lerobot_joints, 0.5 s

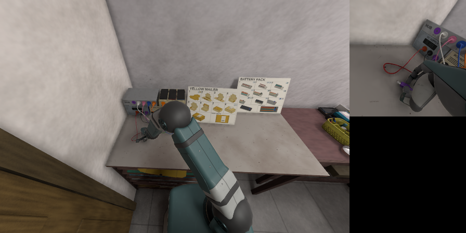R joints -43 47 106 -13 22, 481 428 1, -8 23 -97, 90 43 2, 1, tips 18 34 106, 19 57 108, 7 44 64. Torso joints 626. Base. Camera 19 176 757, 68 3 -74, 4 -100 0
{"j1.pos": -43.0, "j2.pos": 46.6, "j3.pos": 106.2, "j4.pos": -13.3, "j5.pos": 22.0, "grip.pos": 1, "thumb_x.pos": 17.7, "thumb_y.pos": 34.3, "thumb_z.pos": 106.1, "index_x.pos": 18.8, "index_y.pos": 56.8, "index_z.pos": 107.8, "middle_x.pos": 6.6, "middle_y.pos": 43.8, "middle_z.pos": 64.1, "t1.pos": 625.5, "forward.pos": 0.0, "left.pos": 0.0, "turn_left.pos": 0.0}

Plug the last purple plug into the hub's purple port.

{"j1.pos": -42.5, "j2.pos": 48.6, "j3.pos": 112.2, "j4.pos": -28.9, "j5.pos": 47.6, "grip.pos": 0, "thumb_x.pos": 18.0, "thumb_y.pos": 37.3, "thumb_z.pos": 105.0, "index_x.pos": 18.9, "index_y.pos": 51.9, "index_z.pos": 105.4, "middle_x.pos": 6.6, "middle_y.pos": 44.6, "middle_z.pos": 63.8, "t1.pos": 625.4, "forward.pos": 0.1, "left.pos": 0.0, "turn_left.pos": 0.0}
